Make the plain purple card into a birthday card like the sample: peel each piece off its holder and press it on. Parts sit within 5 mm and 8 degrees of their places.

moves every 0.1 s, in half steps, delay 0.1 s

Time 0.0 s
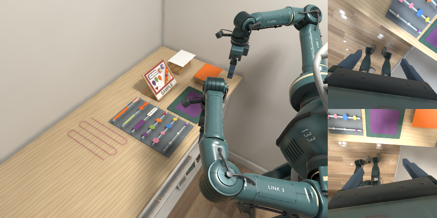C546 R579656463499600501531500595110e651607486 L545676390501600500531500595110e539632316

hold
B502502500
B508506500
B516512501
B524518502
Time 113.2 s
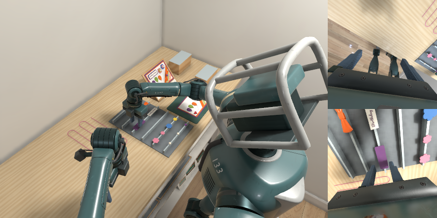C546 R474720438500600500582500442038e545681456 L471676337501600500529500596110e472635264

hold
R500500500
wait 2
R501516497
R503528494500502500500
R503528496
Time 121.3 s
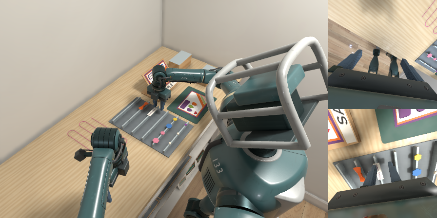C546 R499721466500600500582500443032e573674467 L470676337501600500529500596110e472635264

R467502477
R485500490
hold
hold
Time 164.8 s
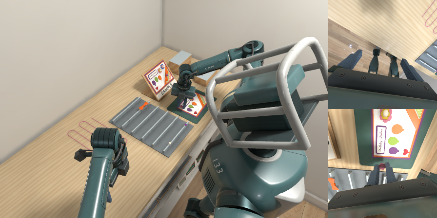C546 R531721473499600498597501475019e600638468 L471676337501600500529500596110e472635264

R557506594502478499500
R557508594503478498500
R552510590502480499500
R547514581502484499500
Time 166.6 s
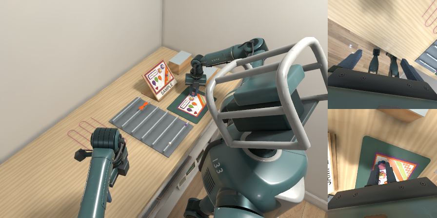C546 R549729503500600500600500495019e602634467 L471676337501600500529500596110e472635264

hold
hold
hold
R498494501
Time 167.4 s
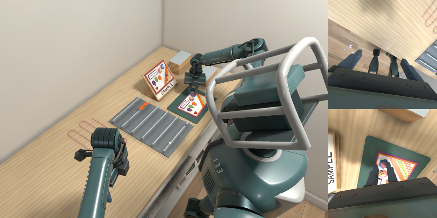C546 R547727504500600500600500495023e602634467 L471676337501600500529500596110e472635264

R491520500
R497516499
R500508500
hold
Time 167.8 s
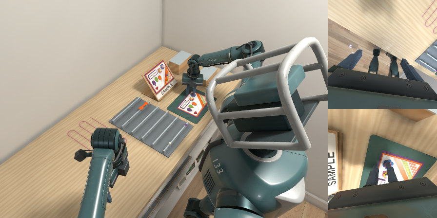C546 R545729504500600500600500495023e601638468 L471676337501600500529500596110e472635264

hold
R500488500
R499468494
R488456466500506500500
R476462431499514498500
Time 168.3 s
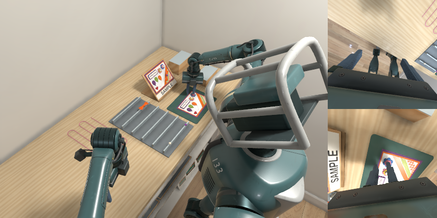C546 R545725503500600500600500495023e601636467 L470676337501600500529500596110e472635264

R467478408499518498500
R464492399500520500500e507492496
R463496392500520500500
R462496391498520501500
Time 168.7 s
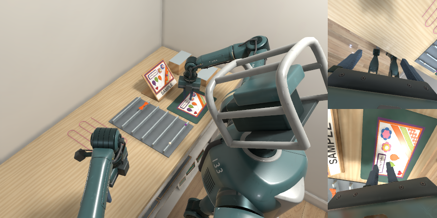C546 R538721483500600501598500482023e603631466 L470676337501600500529500596110e472635264

R463498392497520499500
R461500393499520498500
R461500393500518500500
R461500393500518500500
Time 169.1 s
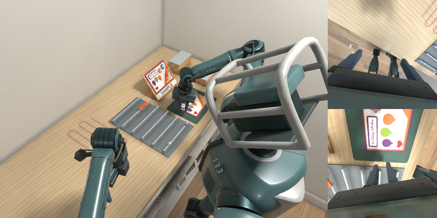C546 R530720461500600501595500468023e600637468 L470676337501600500529500596110e472635264

R461500393500520500500
R462502395500520500500
R461502393500520500500
R461500393500518500500
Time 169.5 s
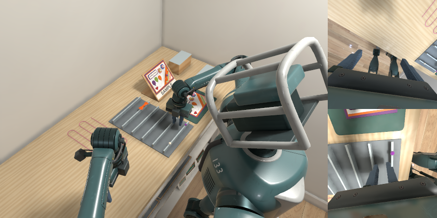C546 R522721438500600501589500455023e592657470 L471676337501600500529500596110e472635264

R462500398500518500500
R466502409500518500500e410580470
R475502429500512500500e428544478
R485500456500508500500e453514490
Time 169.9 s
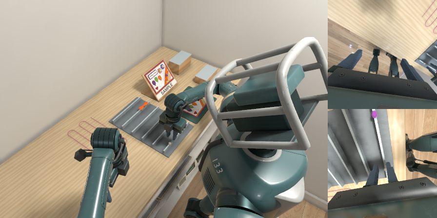C546 R515721417500600501582500443023e574679465 L470676337501600500529500596110e472635264

R493500479e477502497
hold
hold
hold
hold
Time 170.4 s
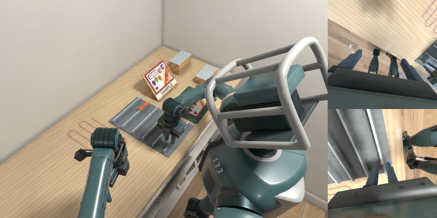C546 R514721413500600501581500441023e567681463 L471676337501600500529500596110e472635264

R503512501
R503522501498498501500
R501524502
R500518500
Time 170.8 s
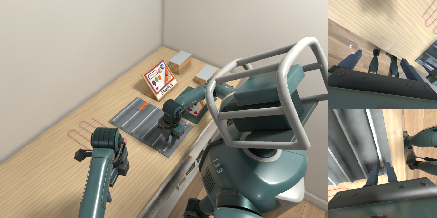C546 R514724414500600500581500442023e568681463 L471676337501600500529500596110e472635264

hold
hold
hold
R500500500500500500486
hold
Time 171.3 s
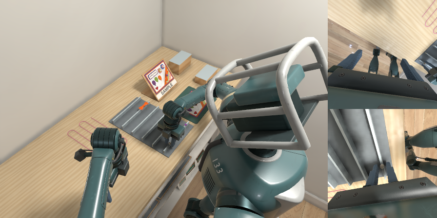C546 R514725413500600500582500442023e569682463 L470676337501600500529500596110e472635264

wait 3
R500500500500500500497
hold
hold
R502496499495500503500
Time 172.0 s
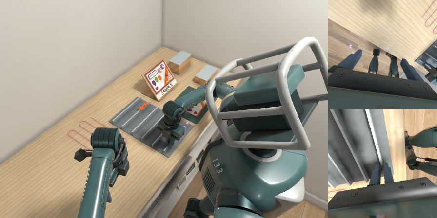C546 R514726413500600500582500442011e569682463 L470676337501600500529500596110e472635264

R503490501491500505500
R509480516
R514472533
R525478562
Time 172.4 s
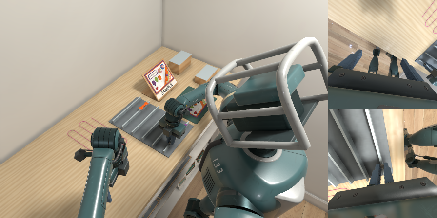C546 R515723415497600496582500442011e573679465 L471676337501600500529500596110e472635264

R534492586
R542500600502498499500
R540502601
R539500599
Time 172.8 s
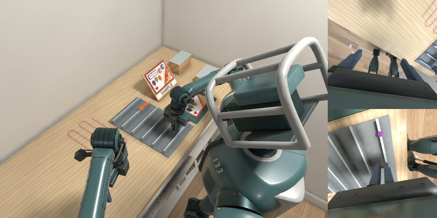C546 R521721431498600497582500443011e588662470 L471676337501600500529500596110e472635264

R539500599
R540502601502500499500
R540504601
R540504601502498499500
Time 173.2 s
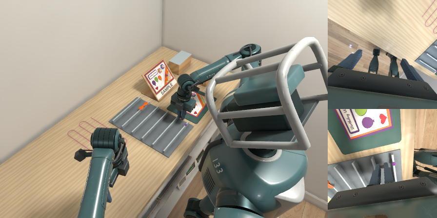C546 R529721452498600497583500444011e599640468 L471676337501600500529500596110e472635264

R540504601
R540504601502498499500
R540506601
R539506599502498499500
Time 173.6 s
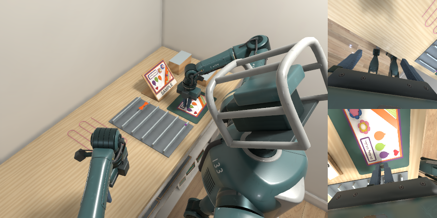C546 R538721474499600498584500445011e603630465 L471676337501600500529500596110e472635264

R539508599503498498500
R536510594
R532514583
R524516560
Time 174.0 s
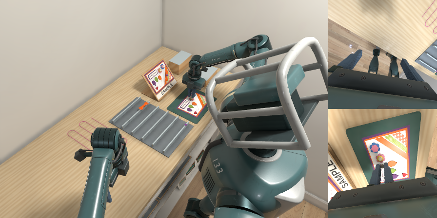C546 R546723495500600499584500446011e604630465 L471676337501600500529500596110e472635264

R514516538
R507510517
hold
hold
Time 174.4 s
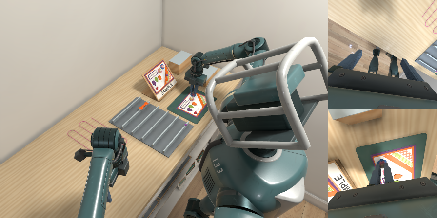C546 R549726504500600499584499446011e603633466 L470676337501600500529500596110e472635264

hold
hold
R499508498
R499514498
R499514498
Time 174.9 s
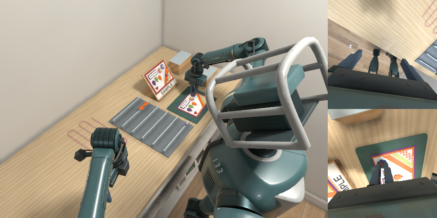C546 R549727503500600499584499446011e603633466 L471676337501600500529500596110e472635264

R500510500
hold
R500502500501498502505
hold
